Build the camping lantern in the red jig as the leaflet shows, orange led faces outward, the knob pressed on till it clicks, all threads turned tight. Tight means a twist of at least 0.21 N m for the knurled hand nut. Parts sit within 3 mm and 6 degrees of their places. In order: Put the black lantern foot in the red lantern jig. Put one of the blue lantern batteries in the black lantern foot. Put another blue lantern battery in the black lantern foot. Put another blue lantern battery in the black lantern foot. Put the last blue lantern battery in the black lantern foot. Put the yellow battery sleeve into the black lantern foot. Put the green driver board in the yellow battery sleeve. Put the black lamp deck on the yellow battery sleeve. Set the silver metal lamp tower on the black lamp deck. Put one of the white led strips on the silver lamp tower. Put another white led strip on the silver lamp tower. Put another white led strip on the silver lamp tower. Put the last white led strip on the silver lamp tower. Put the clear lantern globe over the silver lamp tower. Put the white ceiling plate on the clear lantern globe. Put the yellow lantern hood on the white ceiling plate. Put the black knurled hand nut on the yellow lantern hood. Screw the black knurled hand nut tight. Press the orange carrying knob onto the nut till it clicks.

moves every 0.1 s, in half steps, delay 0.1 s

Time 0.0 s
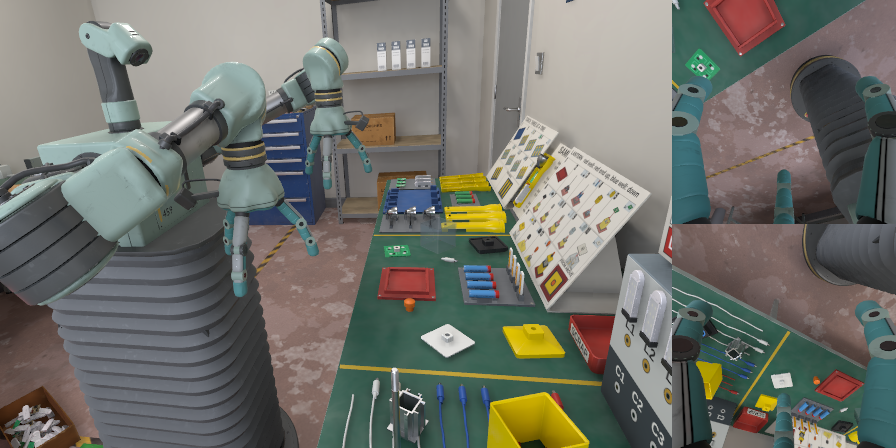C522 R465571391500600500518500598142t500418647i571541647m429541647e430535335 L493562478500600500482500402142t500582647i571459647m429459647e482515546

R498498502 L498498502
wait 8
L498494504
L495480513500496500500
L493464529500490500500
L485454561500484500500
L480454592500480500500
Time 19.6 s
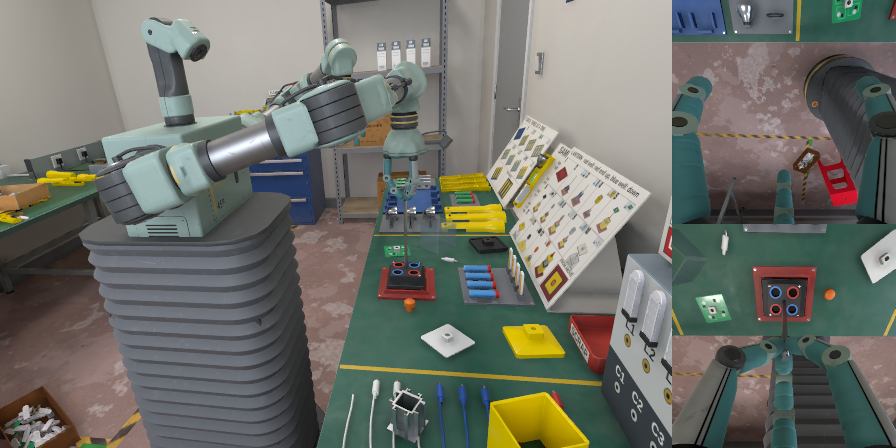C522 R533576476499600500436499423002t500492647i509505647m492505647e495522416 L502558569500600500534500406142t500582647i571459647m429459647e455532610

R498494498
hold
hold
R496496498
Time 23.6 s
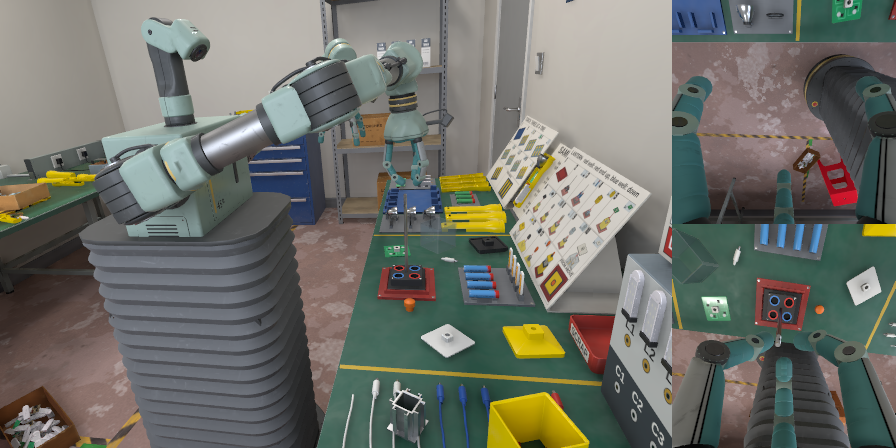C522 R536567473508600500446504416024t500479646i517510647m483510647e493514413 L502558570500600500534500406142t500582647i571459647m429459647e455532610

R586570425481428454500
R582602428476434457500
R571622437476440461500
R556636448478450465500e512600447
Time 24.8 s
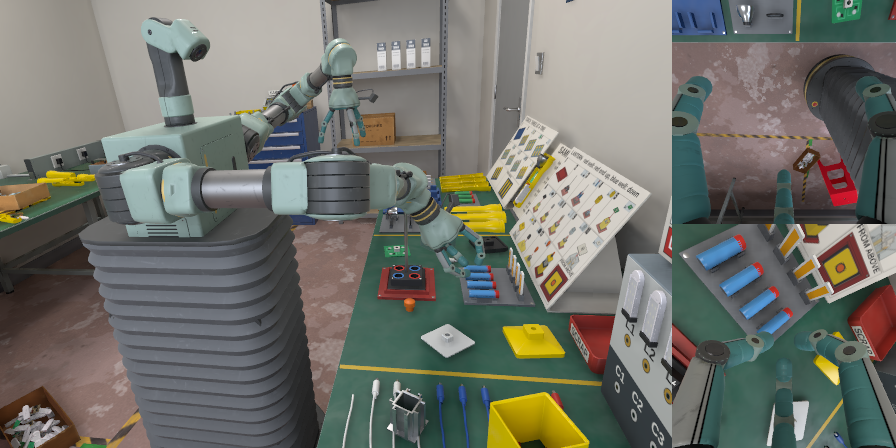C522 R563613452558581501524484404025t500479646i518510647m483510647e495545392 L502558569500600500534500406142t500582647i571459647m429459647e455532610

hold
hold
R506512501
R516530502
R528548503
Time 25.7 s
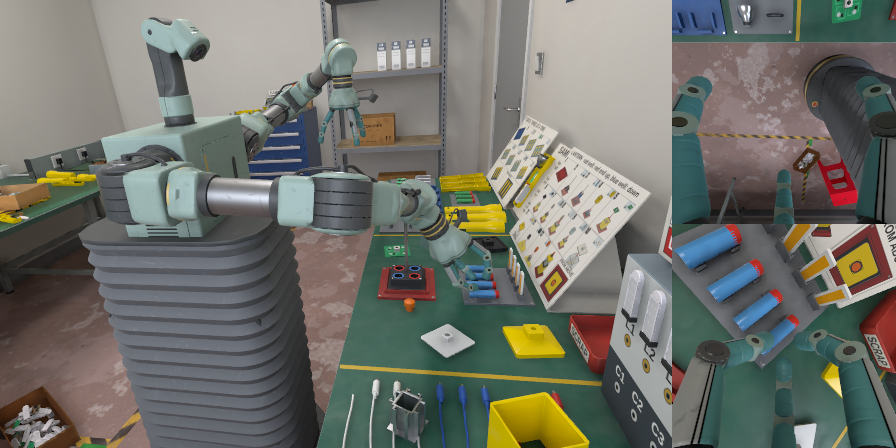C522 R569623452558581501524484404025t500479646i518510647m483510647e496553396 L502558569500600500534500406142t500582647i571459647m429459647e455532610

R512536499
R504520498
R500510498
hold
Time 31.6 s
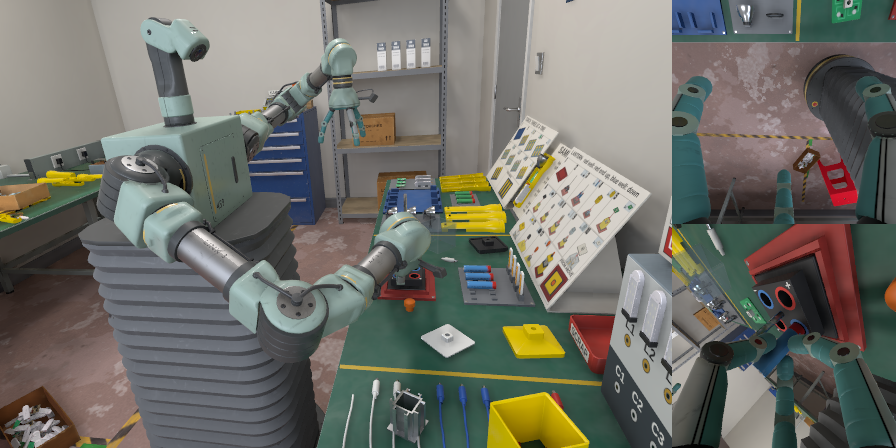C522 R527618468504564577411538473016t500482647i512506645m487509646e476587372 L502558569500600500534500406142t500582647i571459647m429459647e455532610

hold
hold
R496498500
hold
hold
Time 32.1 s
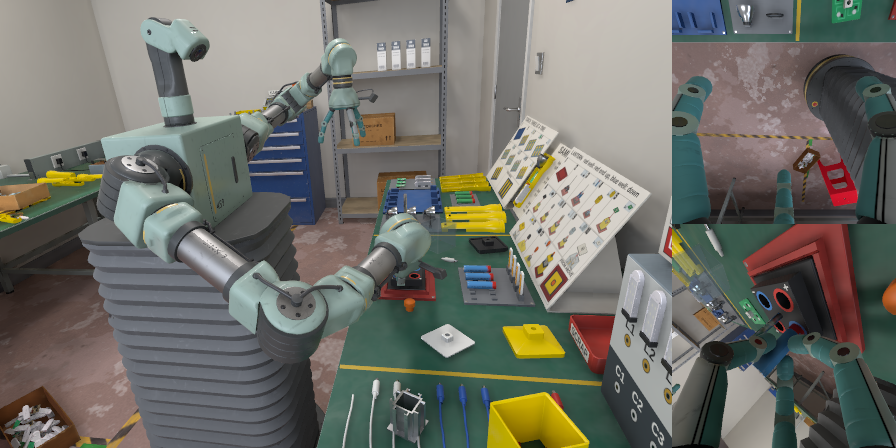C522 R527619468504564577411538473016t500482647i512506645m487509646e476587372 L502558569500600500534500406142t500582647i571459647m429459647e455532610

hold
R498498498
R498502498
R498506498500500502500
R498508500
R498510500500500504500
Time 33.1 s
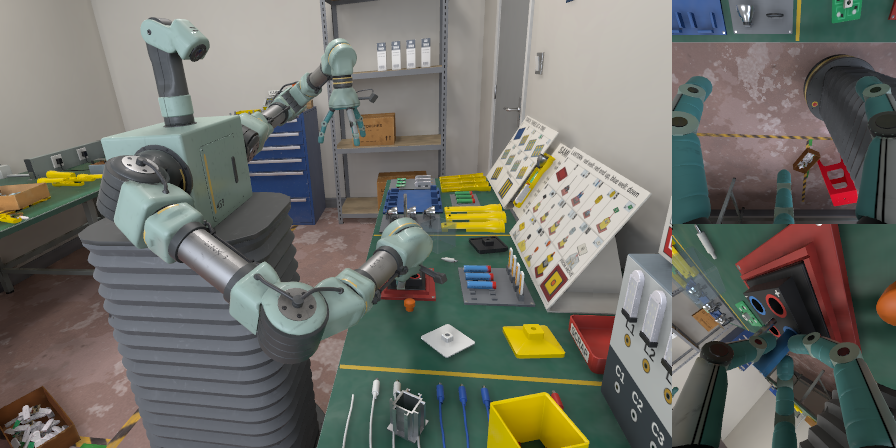C522 R527622468503564577411536473016t500482647i512506645m487509646e476588373 L502558569500600500534500406142t500582647i571459647m429459647e455532610

R498498498
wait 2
Rt500502499m502498499
Rt500499500m501500500
Rt500498500i501501500m499501500
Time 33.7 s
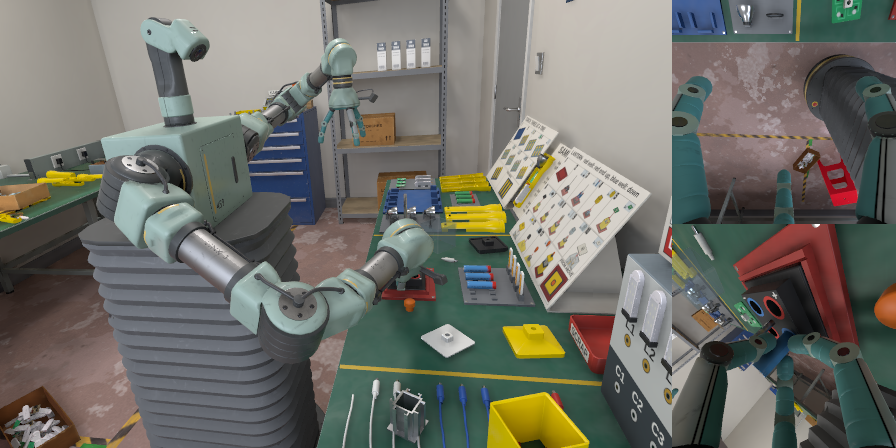C522 R527622468502564577410535473016t500482647i512506645m487509646e476588373 L502558569500600500534500406142t500582647i571459647m429459647e455532610

Rt500497500i503502500m497501500
hold
hold
Ri502501501
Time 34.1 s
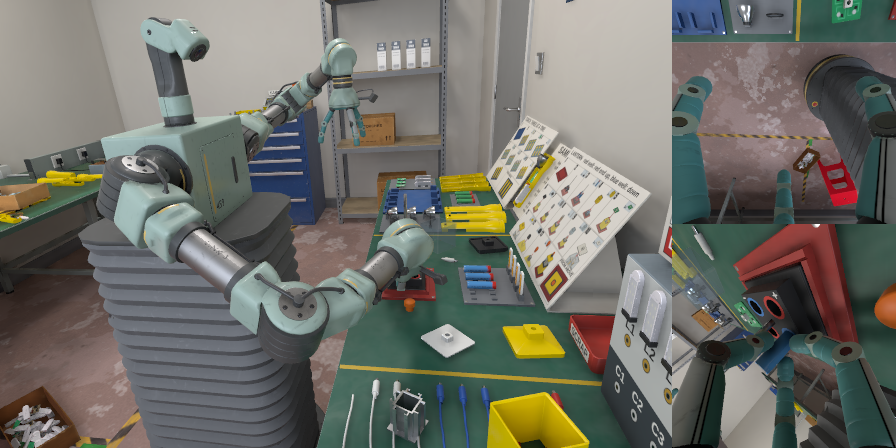C522 R527622468502564577410535473021t500479647i514508645m485511646e476588373 L502558569500600500534500406142t500582647i571459647m429459647e455532610

Ri502501501
hold
Ri503501501
hold
Ri503502501
hold
Ri503502501
R498496496
R496482481
R495462467i504502501
R496428461i502501501m499500500
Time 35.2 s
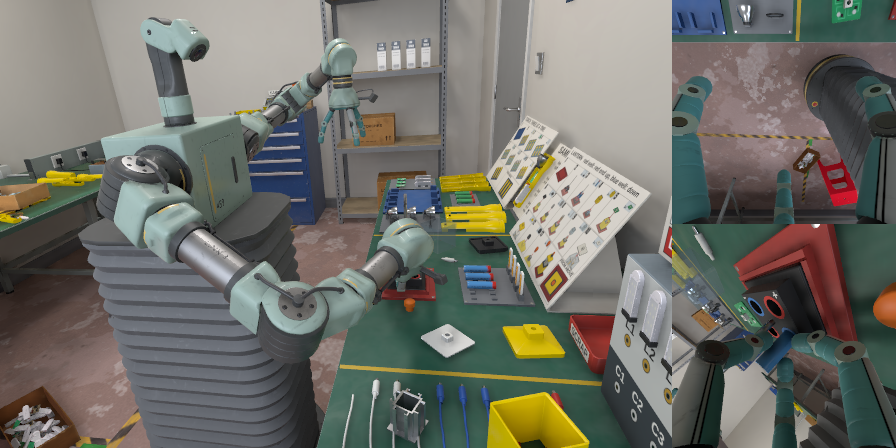C522 R527622468502564577410535473023t500479647i516509645m484511646e476588372 L502558569500600500534500406142t500582647i571459647m429459647e455532610

R498398466
R498374478m498500501
R497364490t500501500
R496362498t500501500
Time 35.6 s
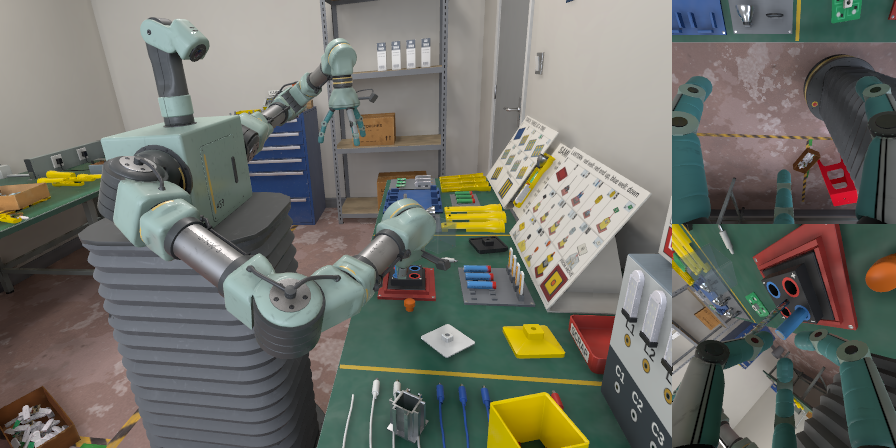C522 R527608462502564577410535473025t500479647i518510646m483511646e477580367 L502558569500600500534500406142t500582647i571459647m429459647e455532610

R496360500500500500500t500501500
R498362500t500499500
R498360498t500499500
R496366500
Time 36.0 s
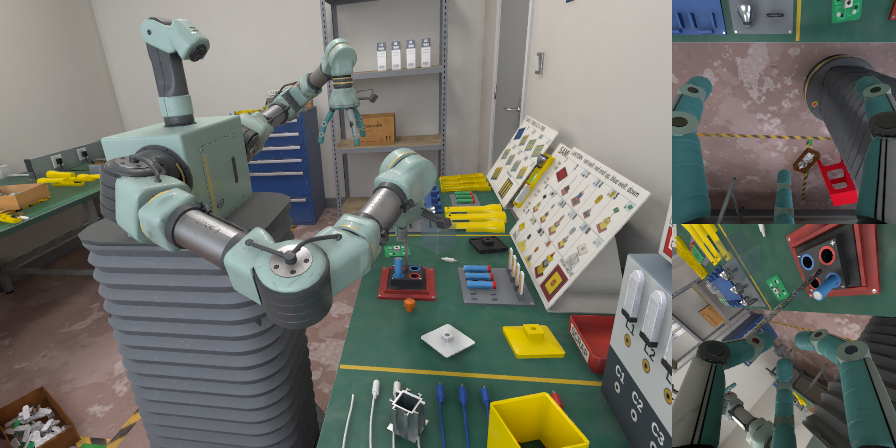C522 R527585462503564577410535473026t500480647i518510646m482511647e481567366 L502558569500600500534500406142t500582647i571459647m429459647e455532610

R496374498t500501500m501499500
R496396500t500501500m500499500
R498422498
R498454500
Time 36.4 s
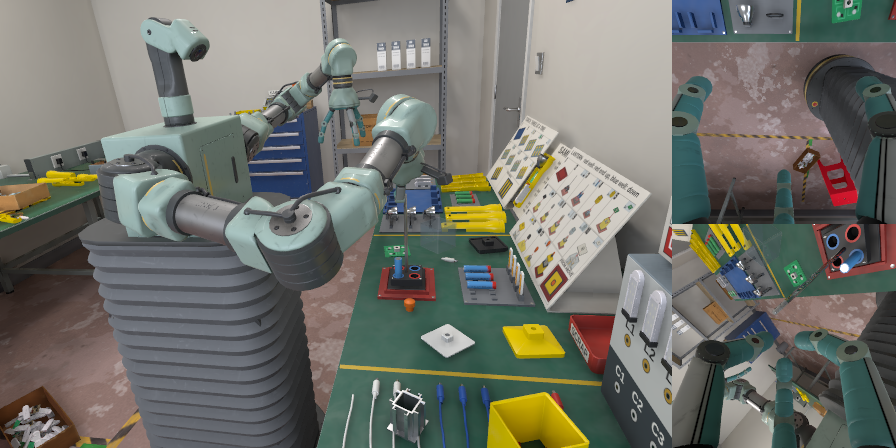C522 R527564462503564576410535473025t500480647i518510646m482510647e484554367 L502558569500600500534500406142t500582647i571459647m429459647e455532610

hold
hold
R496496498
hold
hold
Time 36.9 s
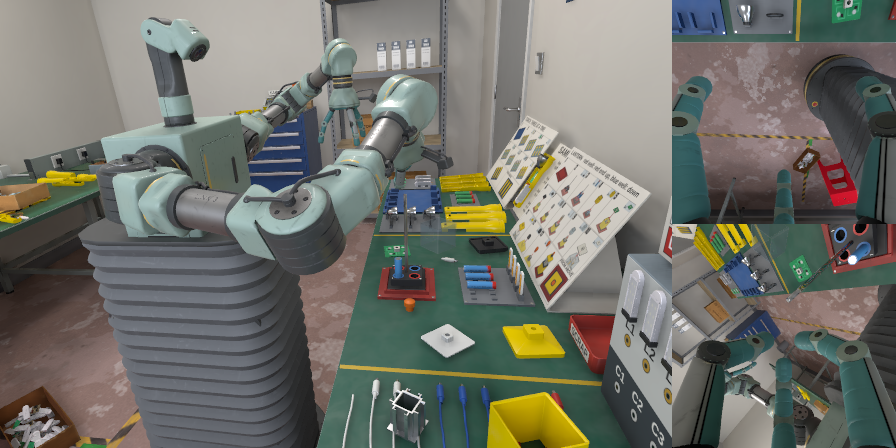C522 R527558462502564577410535473025t500480647i518510646m482510647e484550368 L502558569500600500534500406142t500582647i571459647m429459647e455532610

B501501503
B506503513
B512507528
B519511544
B524515557
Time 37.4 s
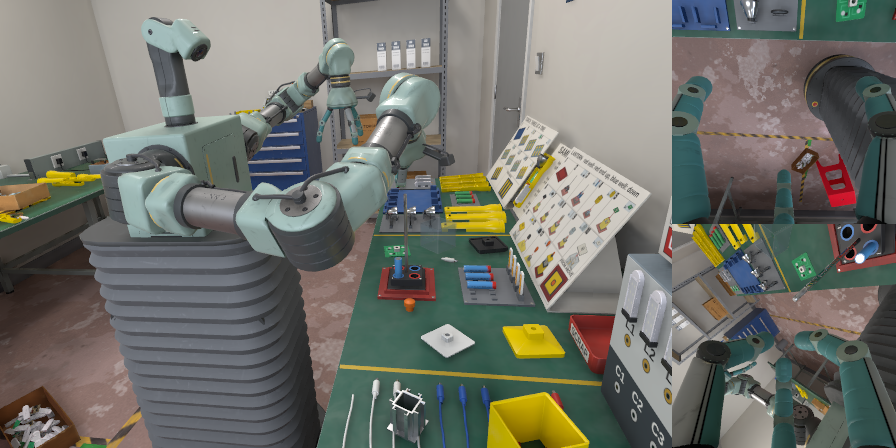C522 R529558466500564577411536470025t500480647i518510646m482510647e490550371 L500557573501600500537500407142t500582647i571459647m429459647e453532612

B529517567
B531519573
B532520577
B532521578
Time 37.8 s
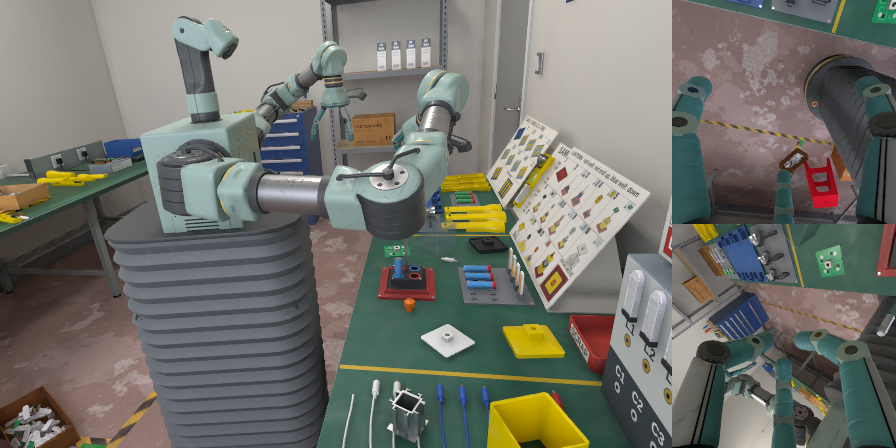C522 R541559493486564575418535455025t500480647i518510646m482510647e519550393 L494558593500600500553500415142t500582647i571459647m429459647e439532623

B531520575
B529518567
B524515557
B519511545
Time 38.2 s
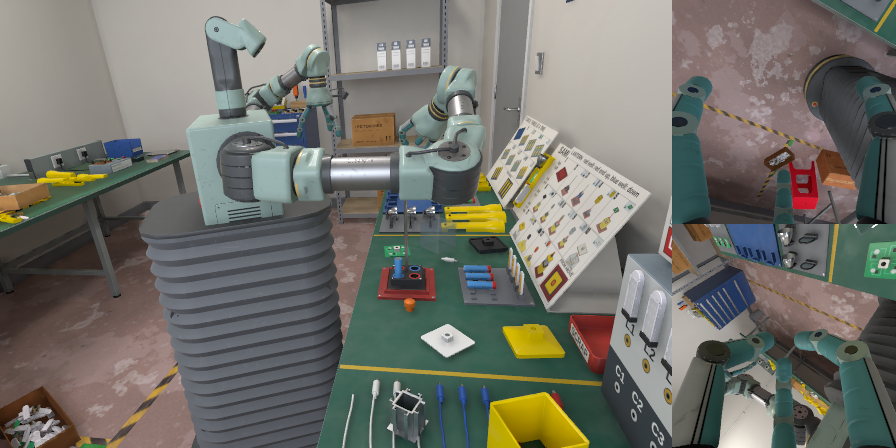C522 R547559527471564571429535439025t500480647i518510646m482510647e546550424 L480558615500600500569500428142t500582647i571459647m429459647e420532632

B513507531
B507503516
hold
hold
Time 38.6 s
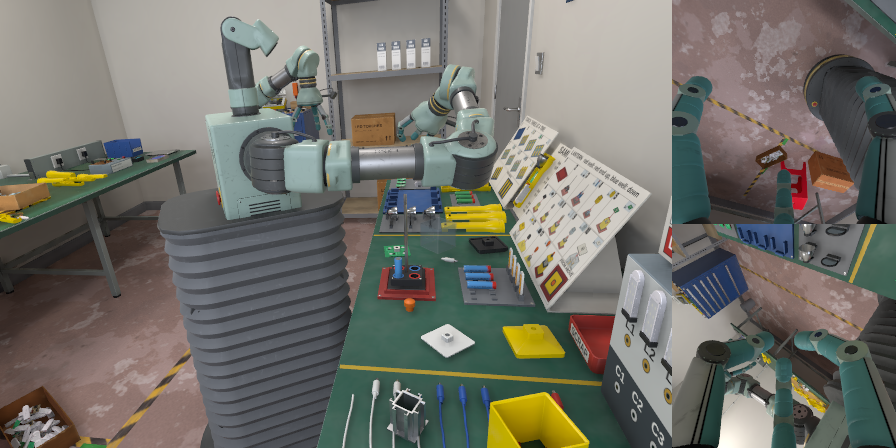C522 R547558543464564567436535432025t500480647i518510646m482510647e557550439 L472558624500600500576500435142t500582647i571459647m429459647e411532635

hold
hold
hold
hold
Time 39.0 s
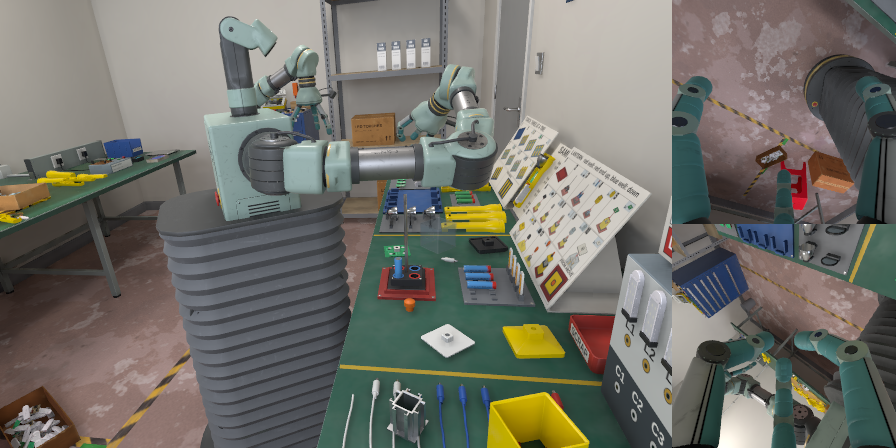C522 R547558542464564568436535432025t500480647i518510646m482510647e557550440 L472558623500600500576500435142t500582647i571459647m429459647e411532635

hold
hold
R499486492497498490500
R501478486492494479500
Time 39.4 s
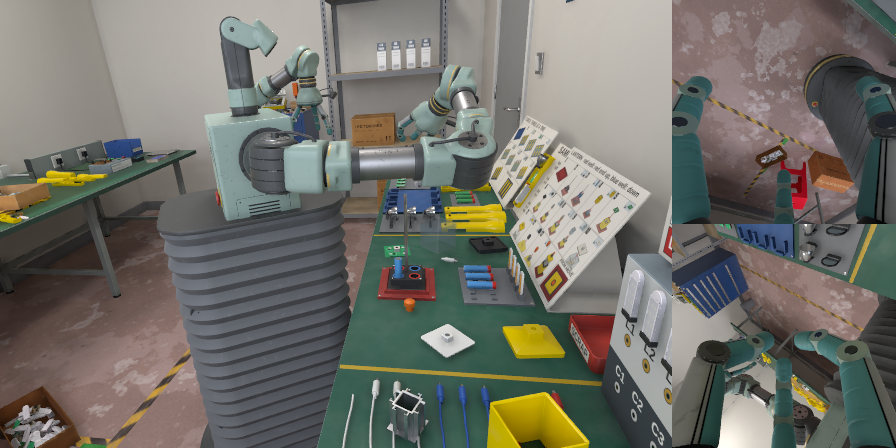C522 R547558542464564568436535432025t500480647i518510646m482510647e557550440 L472558623500600500576500435142t500582647i571459647m429459647e411532635

R509476471484488460500
R515484451477482447500
R524500430471478437500
R529514413467474432500
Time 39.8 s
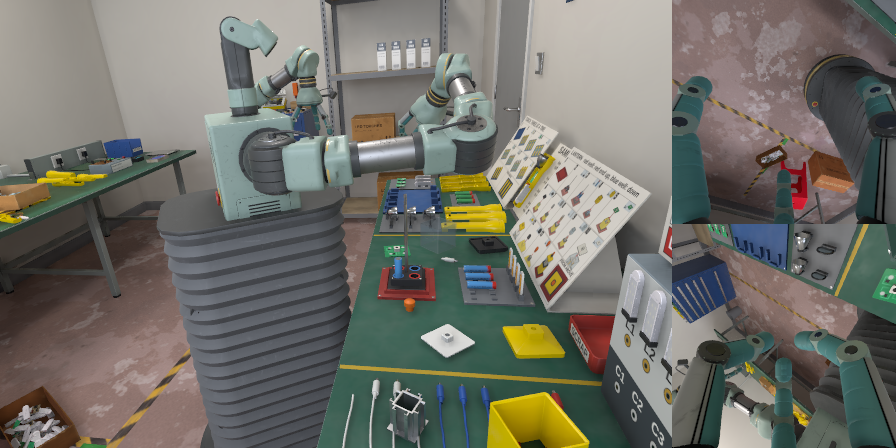C522 R549556539473574561446541426025t500480647i518510646m482510647e557541439 L472558623500600500576500435142t500582647i571459647m429459647e411532635

R535532401461470431500
R537544395457468435500
R537558393452466439500
R538570391450466442500
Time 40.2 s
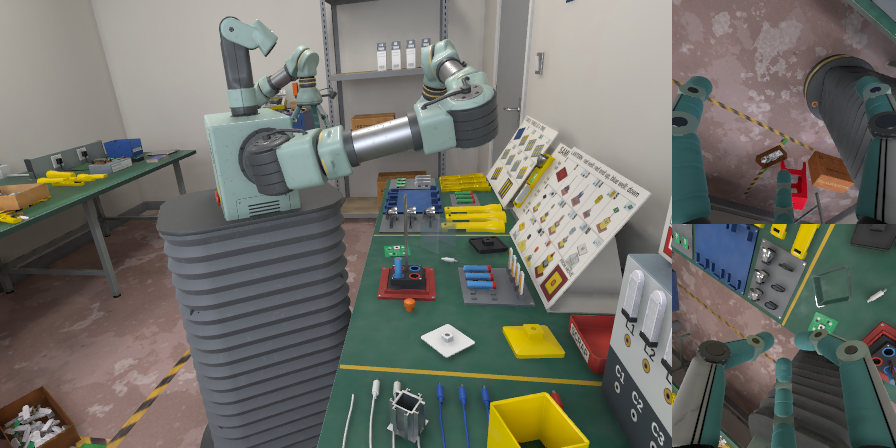C522 R555561523497591542476540412025t500480647i518510646m482510647e554528431 L472558623500600500576500435142t500582647i571459647m429459647e411532635

R537582393447464446500
R537592395445466448500
R535604401443466454500
R532612409442468460500
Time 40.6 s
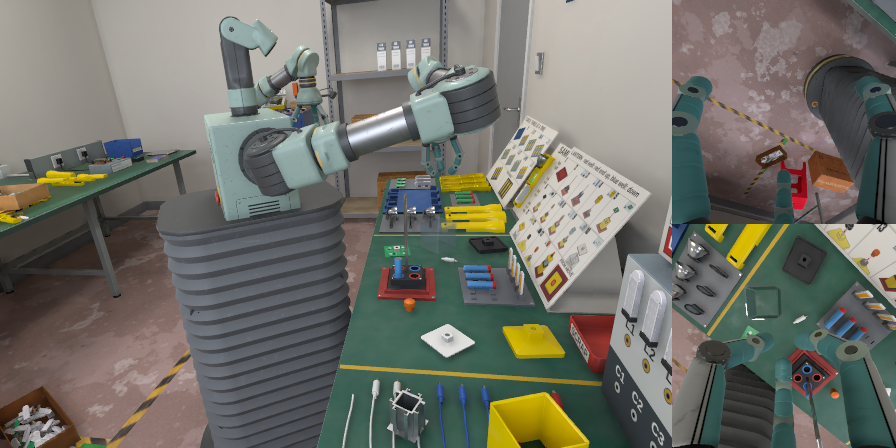C522 R563574505522596516505516401025t500480647i518510646m482510647e551522425 L472558623500600500576500435142t500582647i571459647m429459647e411532635

R528622423443470466500
R523628436447474470500
R515628453454478475500
R510618467462482480500
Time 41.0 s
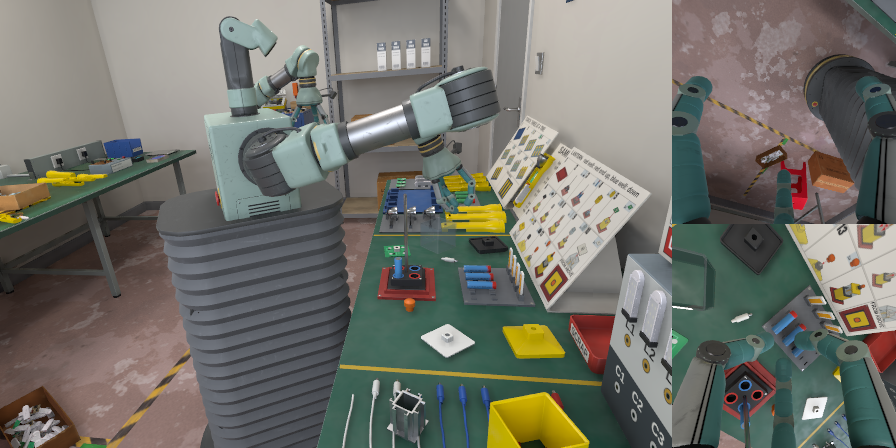C522 R568591492540591494520485403025t500480647i518510646m482510647e552523429 L472558623500600500576500435142t500582647i571459647m429459647e411532635

R504594480473488487500
R501568490485494492500
R498538496
hold
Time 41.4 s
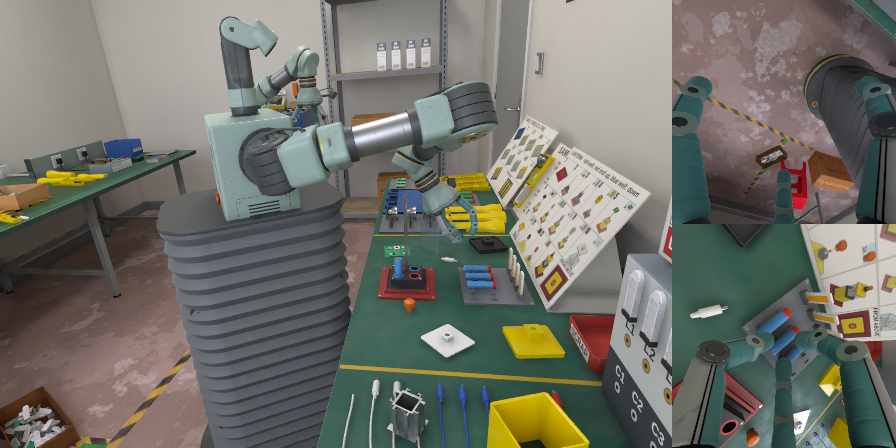C522 R571612487552583479527461412025t500480647i518510646m482510647e555529438 L472558623500600500576500435142t500582647i571459647m429459647e411532635

R498504496500500500500
hold
hold
hold
hold
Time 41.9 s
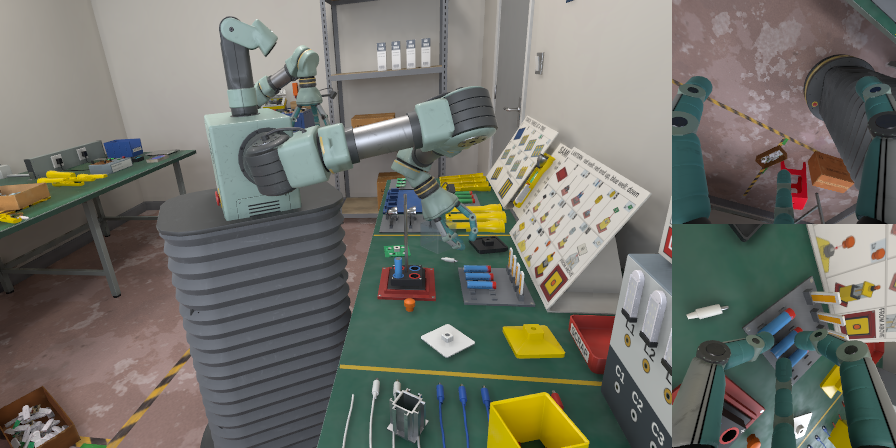C522 R571614486552583479527461412025t500480647i518510646m482510647e555531439 L472558623500600500576500435142t500582647i571459647m429459647e411532635

R498498500
hold
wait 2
R507514495
R515530490
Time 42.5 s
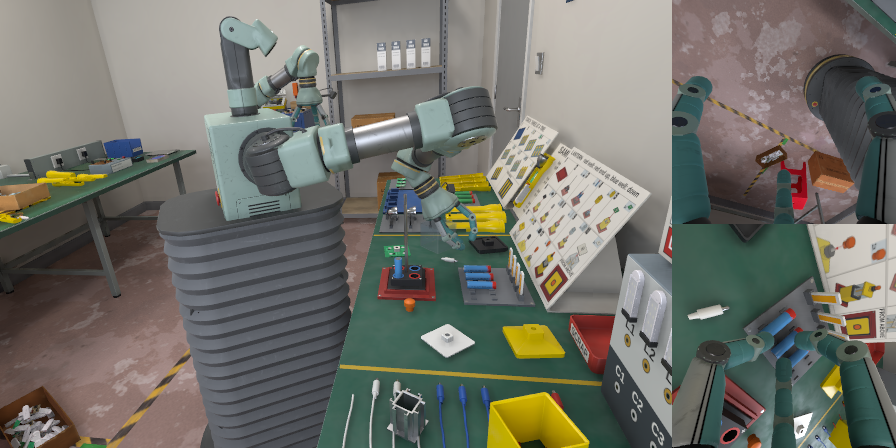C522 R571614487552583479527461412025t500480647i518510646m482510647e556531440 L472558623500600500576500435142t500582647i571459647m429459647e411532635

R524546484
R528554483
R532556483
R530556483
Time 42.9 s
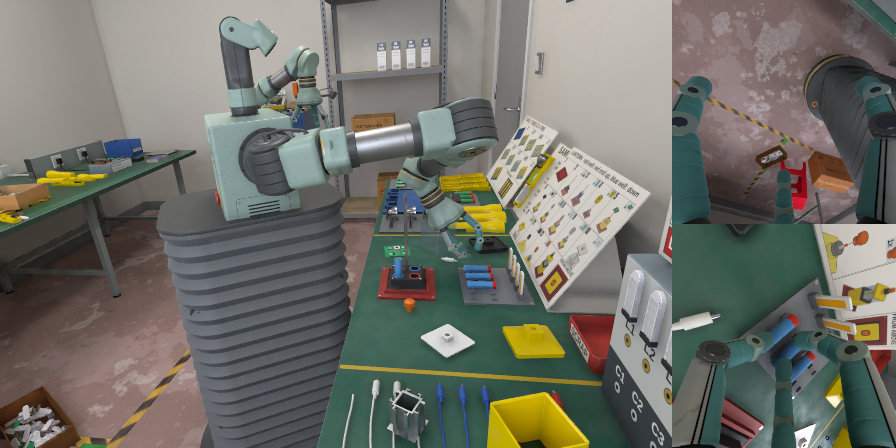C522 R575622485552583479527461412025t500480647i518510646m482510647e556536438 L472558623500600500576500435142t500582647i571459647m429459647e411532635

R521548488
R511536491
R502522496
hold
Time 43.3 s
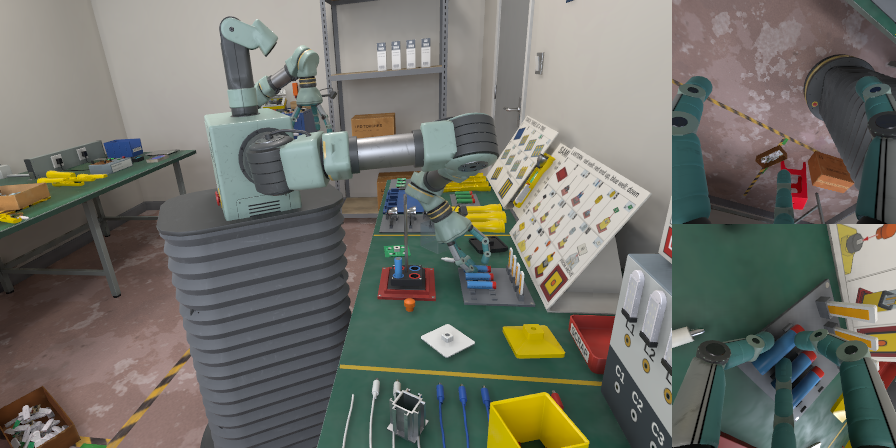C522 R578630483552583479527461412024t500481646i518510646m482510647e557542437 L472558623500600500576500435142t500582647i571459647m429459647e411532635

Rt500497501
hold
R501504494500502500500t500501502i497499501
Ri497498501
Rt500502501i496498500
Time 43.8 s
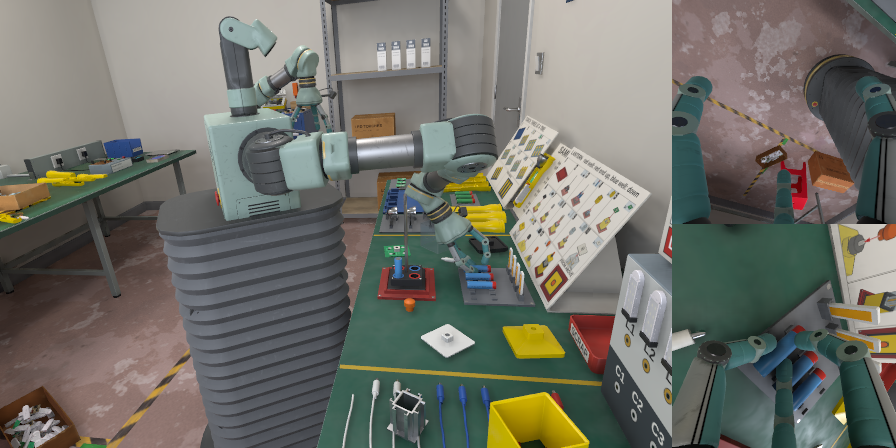C522 R578630484552583479527461412023t500483645i518510646m482511647e557543437 L472558623500600500576500435142t500582647i571459647m429459647e411532635

Rt500499500i498499499m503498499
Rt500502498i493496496m507496497
Rt500503498m508495496
R496502496500500498500
